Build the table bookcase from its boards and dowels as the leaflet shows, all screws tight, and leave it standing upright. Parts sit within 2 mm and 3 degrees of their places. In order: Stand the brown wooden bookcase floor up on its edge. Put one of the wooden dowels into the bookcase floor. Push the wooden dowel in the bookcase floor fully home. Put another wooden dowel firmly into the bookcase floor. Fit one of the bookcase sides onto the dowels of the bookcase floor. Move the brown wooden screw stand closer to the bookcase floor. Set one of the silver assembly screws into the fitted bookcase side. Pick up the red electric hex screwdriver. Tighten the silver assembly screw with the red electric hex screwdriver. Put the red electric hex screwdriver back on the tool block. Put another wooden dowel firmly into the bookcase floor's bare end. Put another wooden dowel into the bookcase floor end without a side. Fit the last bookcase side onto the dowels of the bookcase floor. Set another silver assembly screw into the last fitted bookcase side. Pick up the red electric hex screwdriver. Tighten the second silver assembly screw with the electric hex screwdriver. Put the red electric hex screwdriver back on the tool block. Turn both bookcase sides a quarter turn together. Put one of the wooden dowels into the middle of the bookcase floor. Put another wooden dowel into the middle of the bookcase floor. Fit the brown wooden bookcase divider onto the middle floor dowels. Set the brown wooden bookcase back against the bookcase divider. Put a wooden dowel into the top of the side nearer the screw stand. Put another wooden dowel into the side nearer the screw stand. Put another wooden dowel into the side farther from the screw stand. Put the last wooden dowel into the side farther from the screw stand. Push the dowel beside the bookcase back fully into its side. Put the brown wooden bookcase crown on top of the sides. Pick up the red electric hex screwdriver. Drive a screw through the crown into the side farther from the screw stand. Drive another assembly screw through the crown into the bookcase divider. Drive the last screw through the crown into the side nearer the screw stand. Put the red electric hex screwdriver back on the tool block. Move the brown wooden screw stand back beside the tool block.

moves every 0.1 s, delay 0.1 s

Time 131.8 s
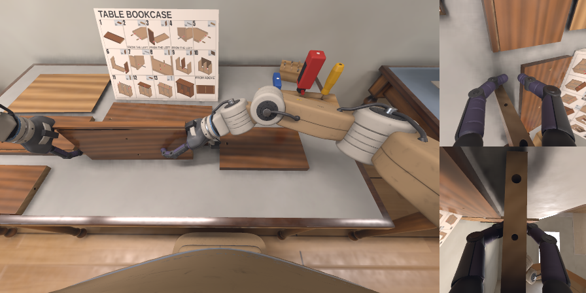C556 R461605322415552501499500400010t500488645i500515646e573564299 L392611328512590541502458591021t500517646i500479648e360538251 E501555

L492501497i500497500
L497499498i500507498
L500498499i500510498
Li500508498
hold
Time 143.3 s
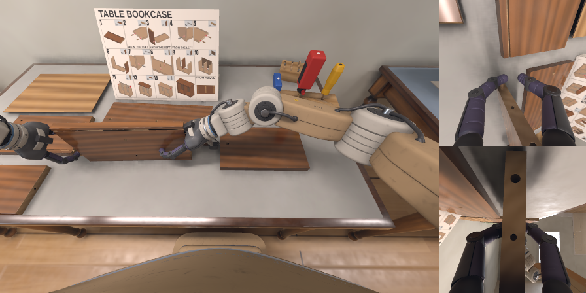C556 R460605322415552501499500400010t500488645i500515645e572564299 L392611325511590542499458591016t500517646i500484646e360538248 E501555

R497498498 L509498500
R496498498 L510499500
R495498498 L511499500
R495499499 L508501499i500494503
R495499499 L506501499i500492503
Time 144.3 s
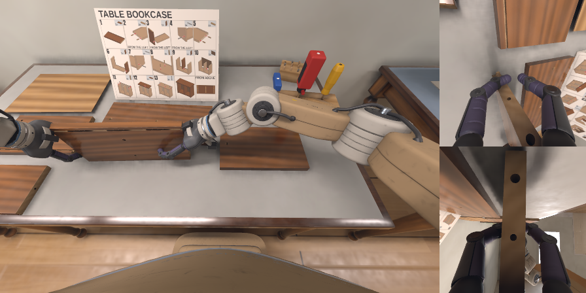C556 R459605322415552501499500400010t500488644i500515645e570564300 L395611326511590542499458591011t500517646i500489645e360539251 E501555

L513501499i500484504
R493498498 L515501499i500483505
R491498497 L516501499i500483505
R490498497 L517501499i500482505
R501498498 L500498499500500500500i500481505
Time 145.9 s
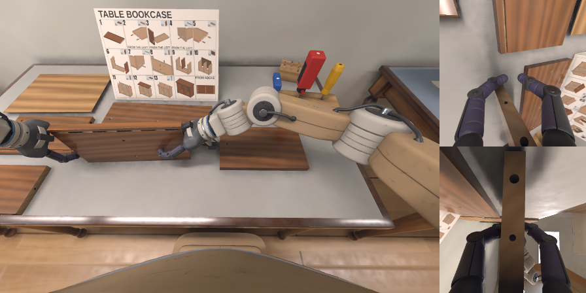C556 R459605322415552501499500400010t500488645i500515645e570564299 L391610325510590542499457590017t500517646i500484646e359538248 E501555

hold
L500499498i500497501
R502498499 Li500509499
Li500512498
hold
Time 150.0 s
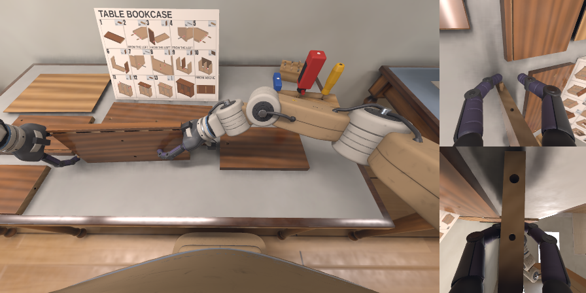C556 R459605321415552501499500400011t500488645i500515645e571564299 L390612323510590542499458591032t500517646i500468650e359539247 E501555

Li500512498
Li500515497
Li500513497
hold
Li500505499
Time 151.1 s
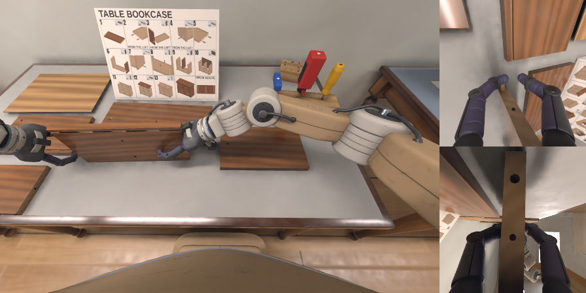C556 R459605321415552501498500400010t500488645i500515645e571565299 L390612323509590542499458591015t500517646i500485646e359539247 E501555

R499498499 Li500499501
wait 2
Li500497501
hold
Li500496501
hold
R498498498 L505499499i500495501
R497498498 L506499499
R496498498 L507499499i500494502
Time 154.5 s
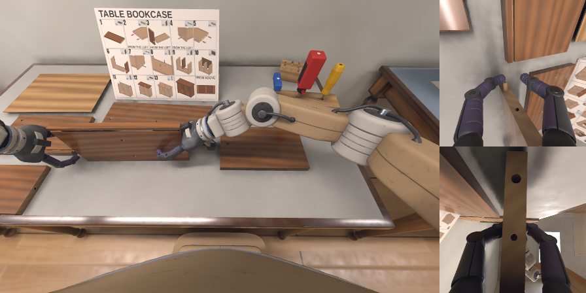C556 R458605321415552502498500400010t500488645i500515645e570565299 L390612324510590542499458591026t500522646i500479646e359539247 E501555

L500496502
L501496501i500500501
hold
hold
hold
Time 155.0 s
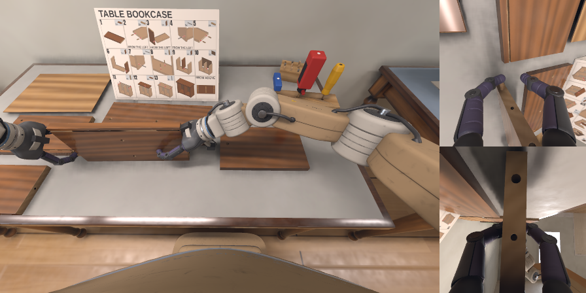C556 R458605321415552502498500400010t500488645i500515645e570565299 L389611325510590542499458591026t500522646i500479647e359539247 E501555

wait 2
L501499501
L501500502
L502500501
hold
L504498499
R500498499 L505498499
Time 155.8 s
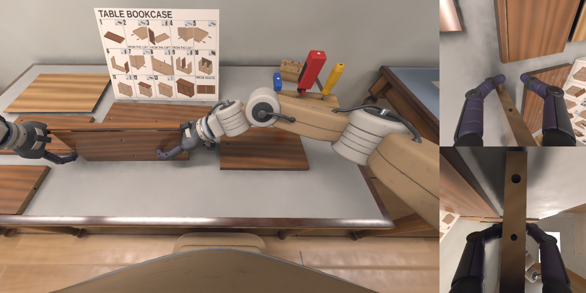C556 R458605321415552502498500400010t500488645i500515645e570565299 L390612325510590542499458591026t500522646i500479647e360539248 E501555

R499498499 L505498499
R497497498 L506498499
hold
hold
Li500499500
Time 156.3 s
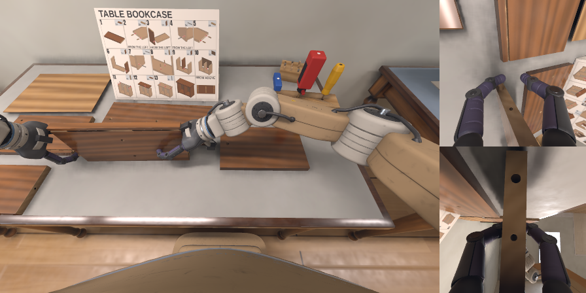C556 R459605321415552502498500400010t500488645i500515645e570565299 L390612325509590542499458591025t500522646i500480647e360539249 E501555

hold
hold
R496498498 L507498500
R495498498 L509498500i500498500
R493498498 L511498499
R492498498 L513498500
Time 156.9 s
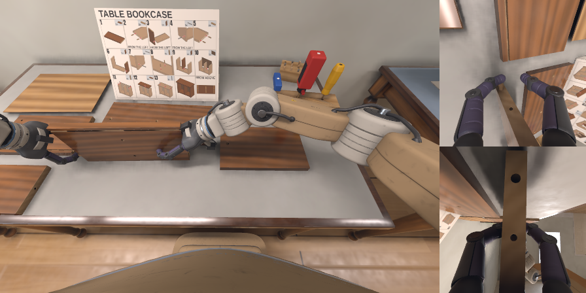C556 R458605322415552502498500400010t500488644i500515645e570564299 L390612325508590542500458591025t500522646i500480646e360539249 E501555

L513498500i500498500
hold
hold
R491498497 L513497500
L514497500i500498501
R490498496 L515498500
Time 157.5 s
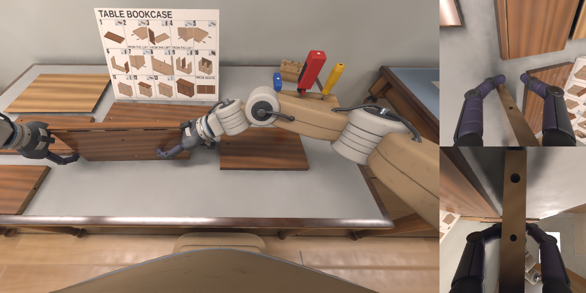C556 R459605322415552501498500400010t500488644i500515645e570564299 L391612325508590542500458591026t500522646i500479646e360539250 E501555

L516498500
hold
Li500498501
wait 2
R488498496 L515498500
L516498500
R487498496 L517498500
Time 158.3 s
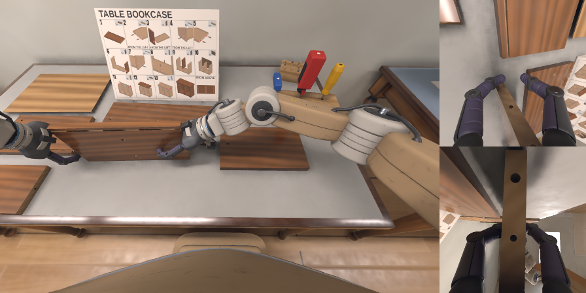C556 R458605322415552501498500400010t500488644i500515645e570564299 L392612325507590542500458591026t500522646i500479646e360539250 E501555

L518498500
hold
R487499496
hold
Li500497502
hold
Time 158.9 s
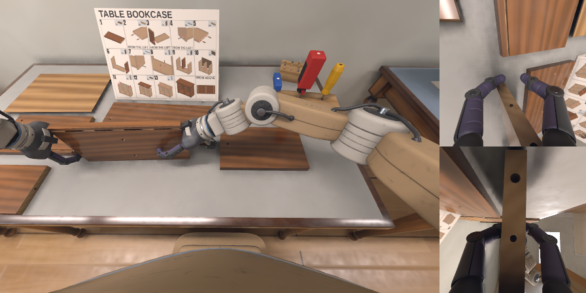C556 R458605322415552501498500400010t500488644i500515645e570564300 L392612325507591542501458591026t500522646i500479647e360539251 E501555

hold
R490498495 L512498500i500497501
R493498495 L507498500
R496499496 L503498500
R499499497 L498498500
R500499497 L495498500
R500498498 L493498499i500498500
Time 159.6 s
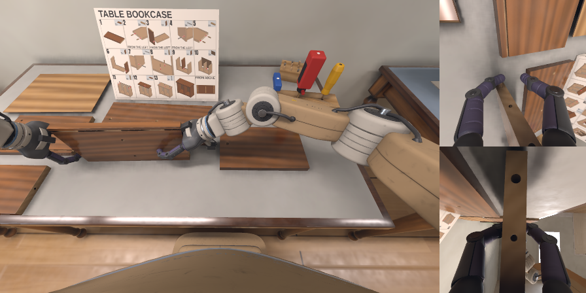C556 R459605321415552501498500400010t500488644i500515645e570565299 L391612325510590542500458591027t500522646i500478648e360539249 E501555

L495498499i500500499
Li500502499
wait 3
Rt500520490i500469484
Rt500501500i500499500
Rt500498500i500502500
Rt500496500i500503500
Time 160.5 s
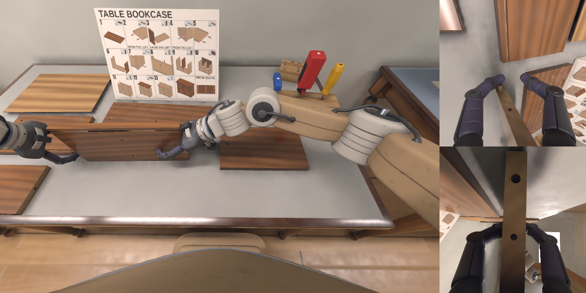C556 R459605321415552501498500400014t500486645i500517646e570565299 L390612325510590542499458591027t500522646i500479647e360539248 E501555

Rt500489500i500509500
Rt500482500i500516500
Rt500486500i500512500
Rt500493500i500506500
hold
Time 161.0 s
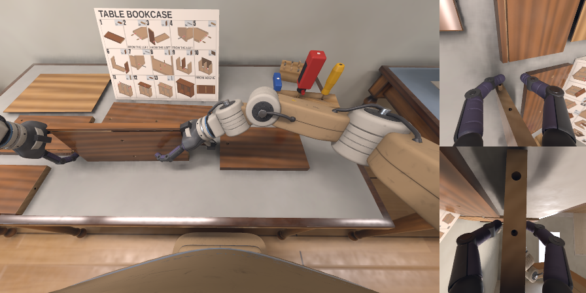C556 R459605321415552502498500400045t500469645i500531646e570565299 L390612326510590542499458591026t500522646i500479647e360539248 E501555

hold
R501499499
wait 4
R500499499
hold
hold
R504497499 L501493499
R508494499 L501486499
R512491499 L501478499
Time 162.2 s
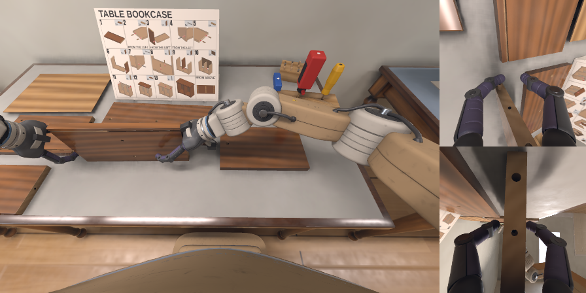C556 R460604321415552502498500400046t500469645i500531646e572564299 L390609325510590542499458591026t500522646i500479647e360538248 E501555

R515489499 L501473499
R519486499 L501466499
R522485499 L501461499
R521486499 L501463499
R518488499 L502469499
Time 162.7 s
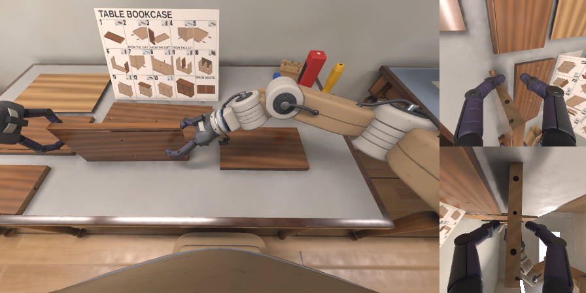C556 R469598321415552502498500400046t500469645i500531646e581562300 L389592325510590543499457590026t500522646i500479647e360535249 E501555

R516490499e506497501 L502472500e502488507
R515490499e512495499 L502473500e502481505
R517490499e515493499 L501470500e503476503
R519490499 L501468499e504473501
R519490499 L501467499e505472500
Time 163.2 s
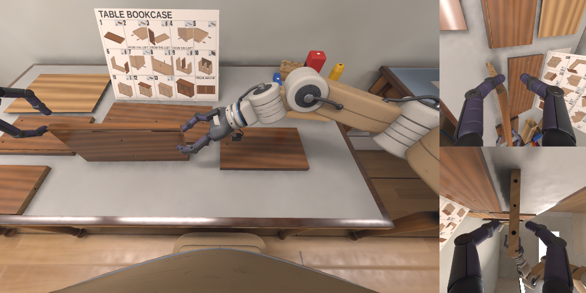C556 R478593321415552502498500400046t500469645i500531646e589559299 L390578326510590542499458591026t500522646i500479647e361526250 E501555

R518490499 L500469499e505476500
R517492499 L500472499e505478499
R511495499 L500481499e504485500
R506496499 L501489499e503491501
L501497499
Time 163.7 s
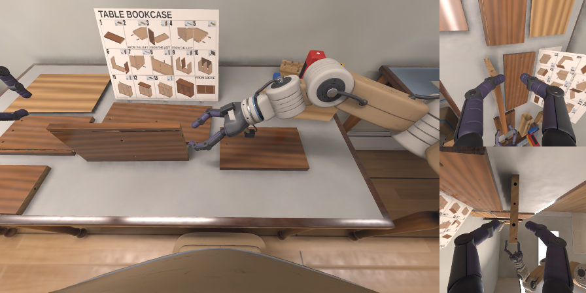C556 R485590321415552502498500400046t500469645i500531646e595557298 L389567325510590542499458591026t500522646i500479647e363516249 E501555

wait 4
L502498499
hold
hold
hold
B501499497
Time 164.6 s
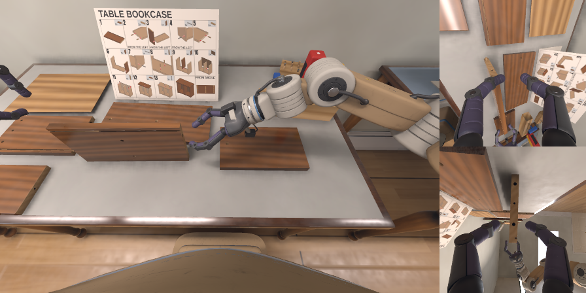C556 R485590321415552502498500400046t500469645i500531646e595557298 L390567326510590542499458591026t500522646i500479647e363516249 E501555

B502496487
B503491475
L503498500 B505487463
R502499499 B506483451
B507480441
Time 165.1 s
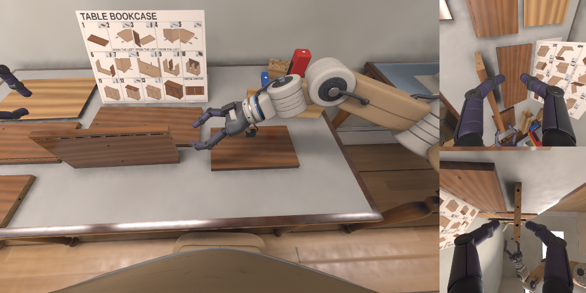C556 R485590322415552502498500400046t500469645i500531646e598557296 L390567326510590542499458591026t500522646i500479647e365516253 E501555

B508477434
B509475427
B509474423
B509473422
B509474425
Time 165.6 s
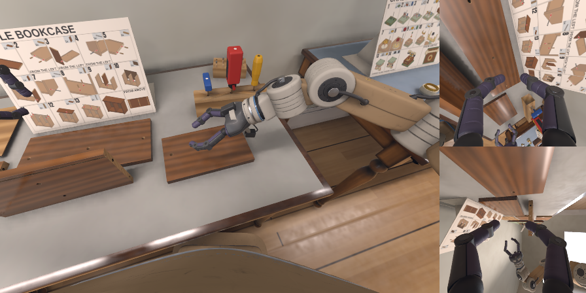C556 R485590321415552502498500400046t500469645i500531646e598557295 L390567326510590542499458591026t500522646i500479647e365516254 E501555

B509475427
B508476431
B507479440
B506482450
B505486461
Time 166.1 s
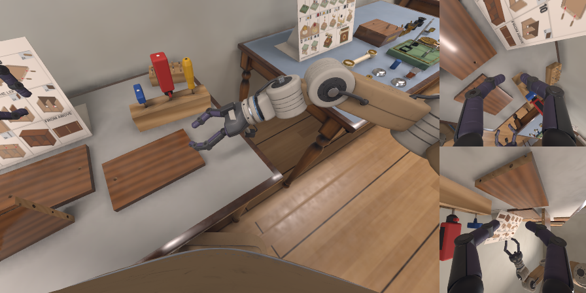C556 R484590321415552502498500400046t500469645i500531646e596557296 L389567325509590542499458591026t500522646i500479647e364516252 E501555

B504491472
B502496486
hold
hold
hold
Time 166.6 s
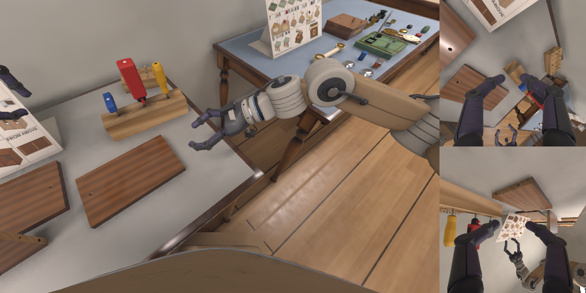C556 R484590321415552502498500400046t500469645i500531646e595557298 L389567326510590542499458591026t500522646i500479647e363516249 E501555

hold
Lt500498500i500502500
L502494502501503503500t500495499i500507498
L502490505502507506500t500482493i500526489
L504486510504510508500t500494498i500509497
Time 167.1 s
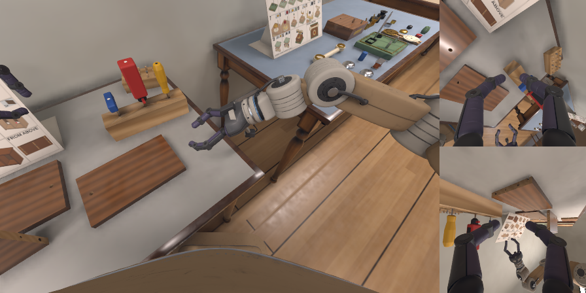C556 R484590321415552502498500400046t500469645i500531646e595557298 L390566327508590543503457590019t500518646i500483646e364514251 E501555

L505483515505513510500t500484493i500523489
L506483520505514512500t500507504i500489506
L506485525505514512500
L507488529506514512500i500488505
L508490532506515512500
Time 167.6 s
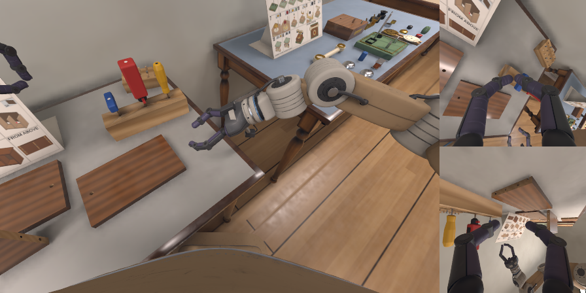C556 R484590321415552502498500400046t500469645i500531646e595557298 L392558338502587549533454582011t500515646i500487646e369506258 E501555

L508493535506515512500
L508495538506514512500e518489522
L509498538506514512500
L509501539506514512500
L509505540506514512500e516506528
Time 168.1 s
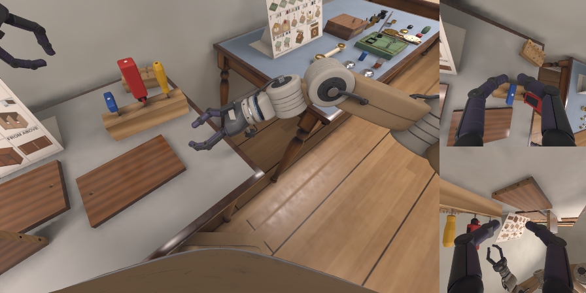C556 R484590321415552502498500400046t500469645i500531646e595557298 L396556358498583556563458565016t500516646i500484647e379501270 E501555

L509508542506515512500
L508511540506514511500
L508514539507514511500
L508518538507515512500
L508521536506515512500e516521525
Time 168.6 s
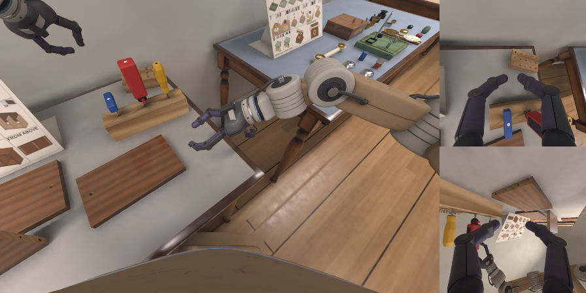C556 R484590321415552502498500400046t500469645i500531646e594557298 L400563381497576565586469541016t500516646i500484647e388507284 E501555

L507525533506514512500e514526524
L506530531507514512500e514526522
L506534527507514512500e512529519
L505537523506514511500e510535517
L503538517506513510500
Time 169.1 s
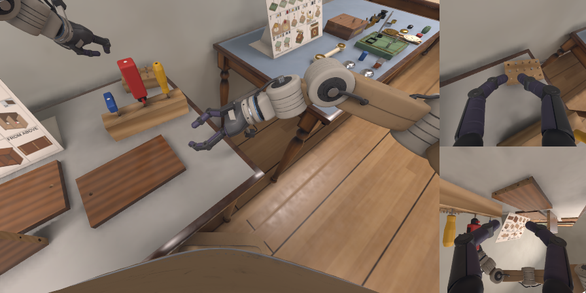C556 R484590321415552502498500400046t500469645i500531646e594557297 L403579398499569572598487514016t500516646i500484647e395520294 E501555

L502537512505512509500
L502533507504509508500
L502528504503506505500
L500521500502503502500
L501514498
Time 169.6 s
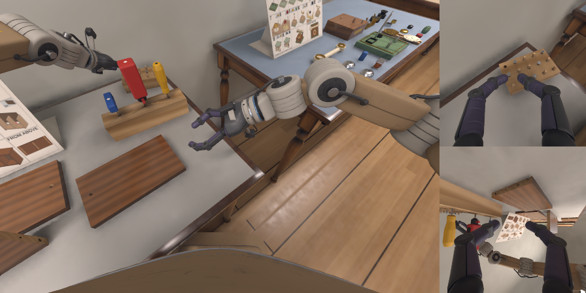C556 R484590321415552502498500400046t500469645i500531646e594557297 L404597404503565576600500496016t500516646i500484647e397532297 E501555

L500506498
hold
hold
hold
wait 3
L502504497500500501500
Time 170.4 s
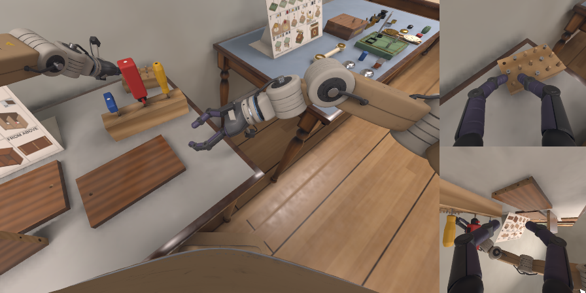C556 R484590321415552502498500400046t500469645i500531646e594557297 L404600404503564576600500496016t500516646i500484647e397534297 E501555

L503509497
L502510497
L501508498501500500500
L501506498
L501503498
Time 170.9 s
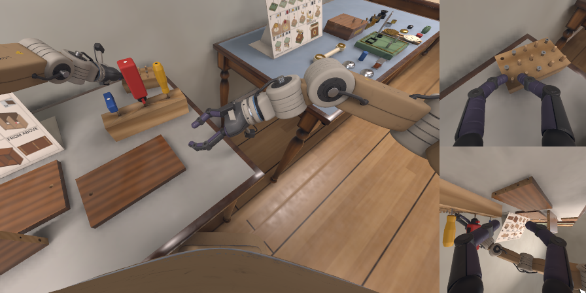C556 R484590321415552502498500400046t500469645i500531646e595557297 L405605404503564577600500496016t500516646i500484647e398537298 E501555

hold
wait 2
Lt500495500i500505500
hold
Lt500495500i500505500
Lt500495500i500505500
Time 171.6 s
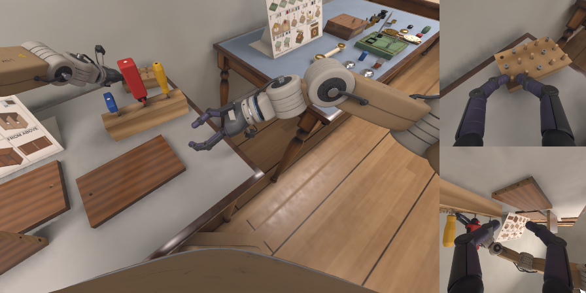C556 R484590321415552502498500400046t500469645i500531646e594557297 L405606404503564577600500496008t500512646i500488647e398537298 E501555

Lt500495500i500505500
Lt500498499i500502499
Lt500496497i500507496
Lt500494496i500511494
Lt500494497i500510496
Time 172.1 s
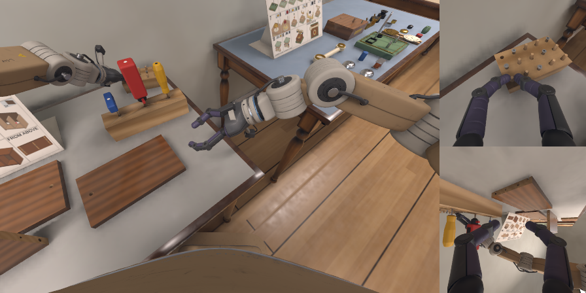C556 R484590321415552502498500400046t500469645i500531646e594557297 L405606404503564577600500496003t500510646i500490646e398537298 E501555

hold
Lt500494498
hold
hold
hold
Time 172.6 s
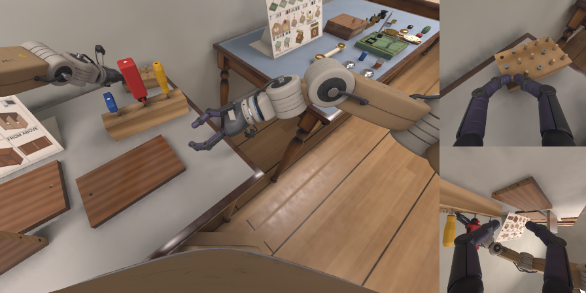C556 R484590321415552502498500400046t500469645i500531646e594557297 L405606404503564577600500496003t500510646i500490646e398537298 E501555

hold
hold
hold
hold
hold
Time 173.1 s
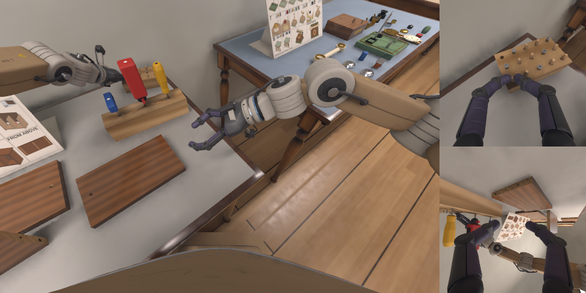C556 R484590321415552502498500400046t500469645i500531646e594557297 L405606404503564577600500496003t500510646i500490646e398537298 E501555

hold
hold
hold
hold
hold
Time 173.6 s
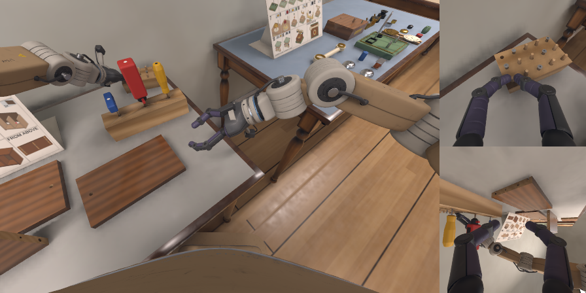C556 R484590321415552502498500400046t500469645i500531646e594557297 L405606404503564577600500496003t500510646i500490646e398537298 E501555

hold
hold
hold
hold
hold
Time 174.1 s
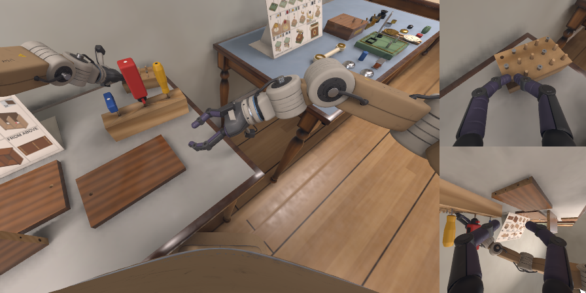C556 R484590321415552502498500400046t500469645i500531646e594557297 L405606404503564577600500496003t500510646i500490646e398537298 E501555

hold
hold
hold
hold
hold
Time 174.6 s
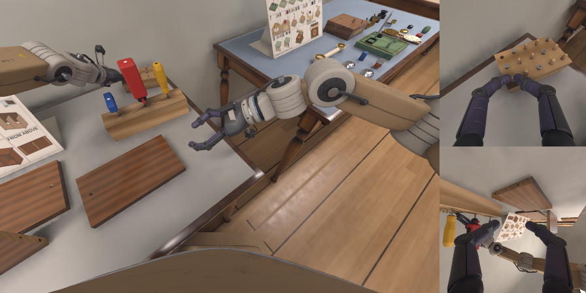C556 R484590321415552502498500400046t500469645i500531646e594557297 L405606404503564577600500496003t500510646i500490646e398537298 E501555

hold
hold
hold
hold
hold
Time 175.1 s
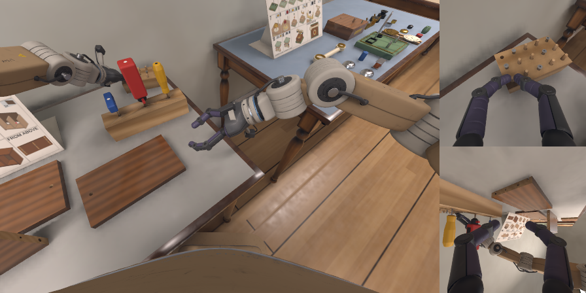C556 R484590321415552502498500400046t500469645i500531646e594557297 L405606404503564577600500496003t500510646i500490646e398537298 E501555

hold
hold
hold
hold
hold
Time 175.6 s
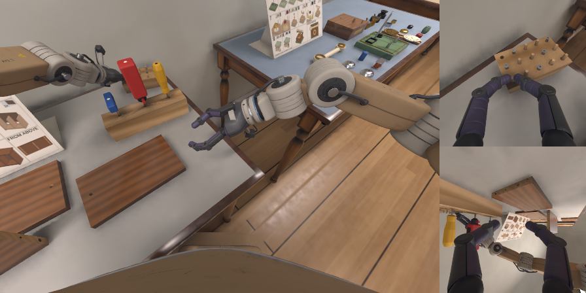C556 R484590321415552502498500400046t500469645i500531646e594557297 L405606404503564577600500496003t500510646i500490646e398537298 E501555

hold
hold
hold
hold
hold
